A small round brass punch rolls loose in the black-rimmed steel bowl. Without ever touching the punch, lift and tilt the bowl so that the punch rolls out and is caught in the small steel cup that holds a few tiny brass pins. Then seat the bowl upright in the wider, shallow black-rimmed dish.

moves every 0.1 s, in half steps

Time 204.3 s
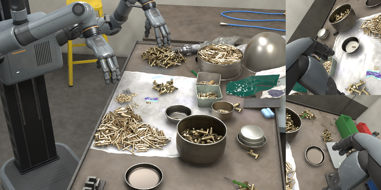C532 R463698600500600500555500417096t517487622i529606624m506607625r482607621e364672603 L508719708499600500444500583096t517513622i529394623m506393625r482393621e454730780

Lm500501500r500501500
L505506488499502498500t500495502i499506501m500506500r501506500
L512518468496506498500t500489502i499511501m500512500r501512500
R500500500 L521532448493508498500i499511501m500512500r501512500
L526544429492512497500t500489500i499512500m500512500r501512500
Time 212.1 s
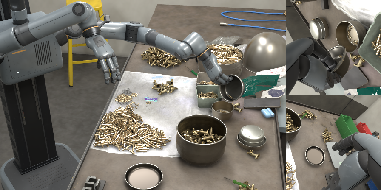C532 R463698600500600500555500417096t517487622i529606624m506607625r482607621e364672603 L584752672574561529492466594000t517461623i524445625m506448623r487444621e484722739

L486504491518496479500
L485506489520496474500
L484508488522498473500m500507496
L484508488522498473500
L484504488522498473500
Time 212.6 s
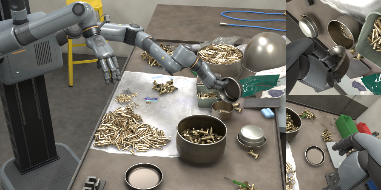C532 R463698600500600500555500417096t517487622i529606624m506607625r482607621e364672603 L581753669584536540480451585000t517461623i524445625m506448623r487444621e483725739

L481502487522498473500
L483502486520498474500
L483504486520498474500
L484504488522498473500
L483508486522500473500
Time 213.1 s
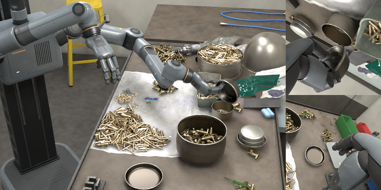C532 R463698600500600500555500417096t517487622i529606624m506607625r482607621e364672603 L576753665589502546464440572000t517461623i524445625m506448623r487444621e482729735

L484508488519500476500
L486506491516500478500
L491504492512500484500
L493504495509500489500
L496502498505500493500
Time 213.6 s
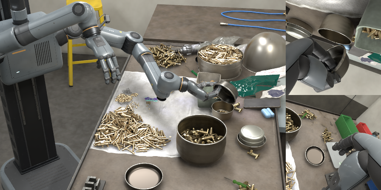C532 R463698600500600500555500417096t517487622i529606624m506607625r482607621e364672603 L573754663588483545455438564000t517461623i524445625m506448623r487444621e482733732

hold
hold
hold
L489476488495500507500
L478452474489502515500
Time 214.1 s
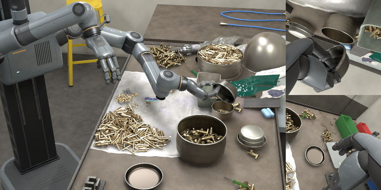C532 R463698600500600500555500417096t517487622i529606624m506607625r482607621e364672603 L572751661588487545457438566000t517461623i524445625m506448623r487444621e482733732

L464436462483502523500
L454432453481502530500
L450432446479504531500
L449440441478504530500
L446448438478504530500
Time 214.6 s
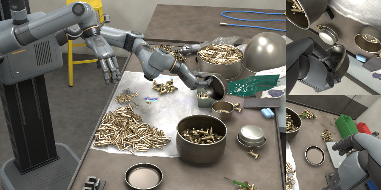C532 R463698600500600500555500417096t517487622i529606624m506607625r482607621e364672603 L559735646589520541476443579000t517461623i524445625m506448623r487444621e484728726

L443456435478504530500
L442462434478502530500
L442468434479502531500
L441474432479504531500
L441480432478504530500
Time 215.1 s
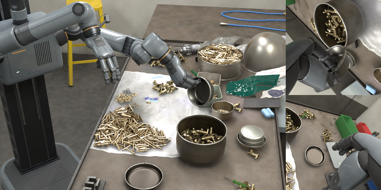C532 R463698600500600500555500417096t517487622i529606624m506607625r482607621e364672603 L545728628581549533492455589000t517461623i524445625m506448623r487444621e484727710

L441488432478502530500
L439492431478504530500
L439498431477504531500
L439504431477504531500t504465482m500506497
L439510431478504530500
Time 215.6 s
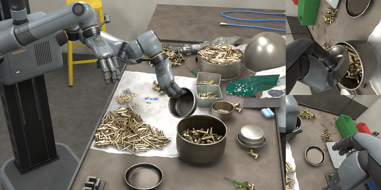C532 R463698600500600500555500417096t517487622i529606624m506607625r482607621e364672603 L526728606560578515506477597000t517461623i524445625m506448623r487444621e480728695

L441516432478502530500
L442524431478502530500
L444530432478504530500
L443536435478504530500
L445546437478504530500
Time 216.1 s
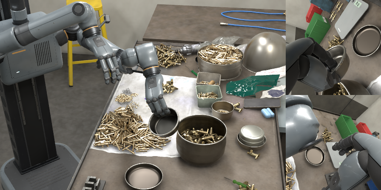C532 R463698600500600500555500417096t517487622i529606624m506607625r482607621e364672603 L509737586536593496512500599000t517461623i524445625m506448623r487444621e474733685

L446554438478504530500
L450562440478504530500
L455570446478504530500
L461578455478502530500
L468576464480502526500
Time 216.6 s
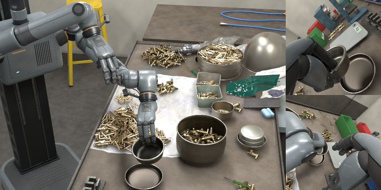C532 R463698600500600500555500417096t517487622i529606624m506607625r482607621e364672603 L495757570508597476511523597000t517461623i524445625m506448623r487444621e465743682

L476566473482502521500
L486552483488502516500
L492538491491502511500
L496518495
L499504498498500501500
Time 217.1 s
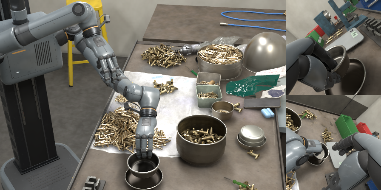C532 R463698600500600500555500417096t517487622i529606624m506607625r482607621e364672603 L492767566497594467509533594000t517461623i524445625m506448623r487444621e460749682

hold
hold
L501512502
L501528502500500503500
L498538501
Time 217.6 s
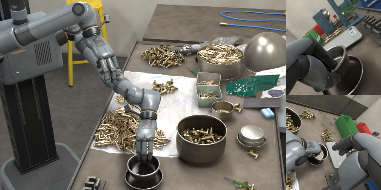C532 R463698600500600500555500417096t517487622i529606624m506607625r482607621e364672603 L492771567496594467509533594000t517461623i524445625m506448623r487444621e460749682

L499538498
L499532498
L498522501
L498514501
L500508500t503473487i498519491m500504498r500506497
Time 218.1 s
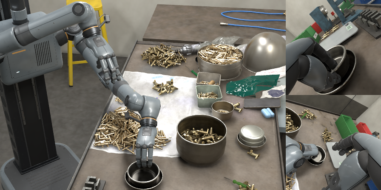C532 R463698600500600500555500417096t517487622i529606624m506607625r482607621e364672603 L492779566496594467509533594000t517461623i524445625m506448623r487444621e458751683

L500502497t501490497i499507498m500502500r500502499
Lt500501500i500499500m500499500r500499500
L499498498t500501500i500499500m500499500r500499500
Lt500501499i500498499m500498499r500498500
Lt500501500i500498500m500497500r500497500
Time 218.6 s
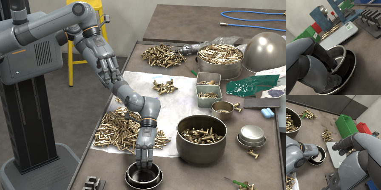C532 R463698600500600500555500417096t517487622i529606624m506607625r482607621e364672603 L492779566496594467509533594004t517464623i524442625m506446623r486442621e458751682

L500498500t500502500i500497500m500497500r500497500
Lt500502500i500497500m500497500
Li500499500
L500496500
L500490500
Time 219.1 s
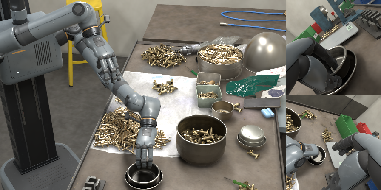C532 R463698600500600500555500417096t517487622i529606624m506607625r482607621e364672603 L492778566496594467509533594008t517466623i525440625m506443623r486439621e458751682

L500480503t500506500i501494500m500493501r500495500
L501472504t500512500i501489500m500487501r499490500
L501460510t500516501i502484500m500484501r499485500
L502442517t500516501i501485500m500484501
L505430533t500510500m500489500r499490500
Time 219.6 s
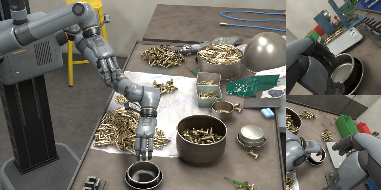C532 R463698600500600500555500417096t517487622i529606624m506607625r482607621e364672603 L492766569496594467509533594043t517483624i526423625m506424625r485424621e460750684

L508422549
L506430553
L504448544
L502472530
L502488511
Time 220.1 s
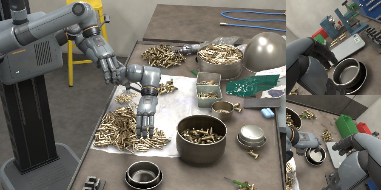C532 R463698600500600500555500417096t517487622i529606624m506607625r482607621e364672603 L494752580496594467509533594049t517486623i527420625m506420624r484420621e465751691

hold
hold
hold
hold
hold
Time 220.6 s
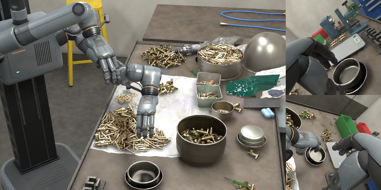C532 R463698600500600500555500417096t517487622i529606624m506607625r482607621e364672603 L494752580495594467509533594049t517486623i527420625m506420624r484420621e465750691

hold
hold
hold
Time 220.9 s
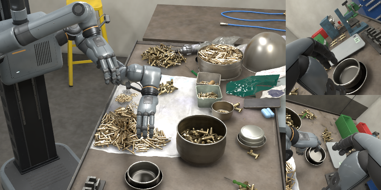C532 R463698600500600500555500417096t517487622i529606624m506607625r482607621e364672603 L494752580495594467509533594049t517486623i527420625m506420624r484420621e465750691

L498500501
done
